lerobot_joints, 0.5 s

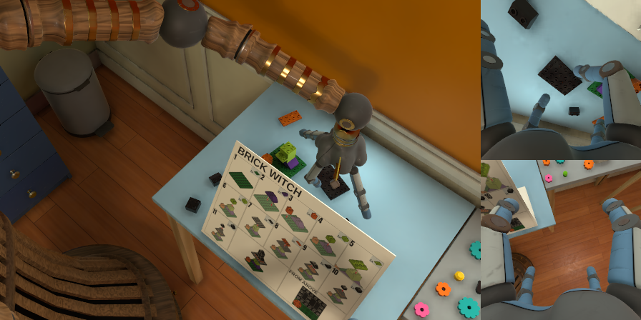R joints 26 16 0 122 19 -112 101, 646 -418 235, 49 9 -87, -36 -89 -29, 195, tips 0 -110 179, 109 0 179, 0 109 179, -109 0 179. L joints 17 70 -96 54 77 -74 57, 819 96 48, -2 0 -100, -96 -29 2, 76, tips 0 47 178, 144 0 159, 0 -48 179, -144 0 160. Torso joints 424. Base. Camera 460 -470 1198, 10 50 -86, 97 -22 -2
{"right_j1.pos": 25.6, "right_j2.pos": 16.0, "right_j3.pos": -0.1, "right_j4.pos": 122.4, "right_j5.pos": 18.5, "right_j6.pos": -112.4, "right_j7.pos": 101.2, "right_grip.pos": 100, "right_thumb_x.pos": 0.0, "right_thumb_y.pos": -109.6, "right_thumb_z.pos": 178.9, "right_index_x.pos": 109.4, "right_index_y.pos": 0.0, "right_index_z.pos": 179.0, "right_middle_x.pos": 0.0, "right_middle_y.pos": 109.4, "right_middle_z.pos": 179.0, "right_ring_x.pos": -109.4, "right_ring_y.pos": 0.0, "right_ring_z.pos": 179.0, "left_j1.pos": 16.5, "left_j2.pos": 69.7, "left_j3.pos": -96.3, "left_j4.pos": 53.8, "left_j5.pos": 77.3, "left_j6.pos": -73.7, "left_j7.pos": 57.3, "left_grip.pos": 39, "left_thumb_x.pos": 0.0, "left_thumb_y.pos": 47.2, "left_thumb_z.pos": 178.4, "left_index_x.pos": 144.1, "left_index_y.pos": 0.1, "left_index_z.pos": 159.4, "left_middle_x.pos": 0.4, "left_middle_y.pos": -48.4, "left_middle_z.pos": 178.8, "left_ring_x.pos": -143.8, "left_ring_y.pos": 0.0, "left_ring_z.pos": 159.6, "t1.pos": 424.4, "forward.pos": 0.0, "left.pos": 0.0, "turn_left.pos": 0.0}

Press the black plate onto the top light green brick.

{"right_j1.pos": 25.6, "right_j2.pos": 16.0, "right_j3.pos": -0.1, "right_j4.pos": 122.4, "right_j5.pos": 18.6, "right_j6.pos": -112.4, "right_j7.pos": 101.2, "right_grip.pos": 100, "right_thumb_x.pos": 0.0, "right_thumb_y.pos": -109.6, "right_thumb_z.pos": 178.9, "right_index_x.pos": 109.4, "right_index_y.pos": 0.0, "right_index_z.pos": 179.0, "right_middle_x.pos": 0.0, "right_middle_y.pos": 109.4, "right_middle_z.pos": 179.0, "right_ring_x.pos": -109.4, "right_ring_y.pos": 0.0, "right_ring_z.pos": 179.0, "left_j1.pos": 15.9, "left_j2.pos": 68.5, "left_j3.pos": -96.3, "left_j4.pos": 52.2, "left_j5.pos": 76.1, "left_j6.pos": -72.1, "left_j7.pos": 56.8, "left_grip.pos": 40, "left_thumb_x.pos": 0.0, "left_thumb_y.pos": 49.0, "left_thumb_z.pos": 178.5, "left_index_x.pos": 146.3, "left_index_y.pos": 0.2, "left_index_z.pos": 157.3, "left_middle_x.pos": 0.3, "left_middle_y.pos": -48.3, "left_middle_z.pos": 178.8, "left_ring_x.pos": -147.0, "left_ring_y.pos": 0.0, "left_ring_z.pos": 156.4, "t1.pos": 424.4, "forward.pos": -0.1, "left.pos": 0.0, "turn_left.pos": 0.0}
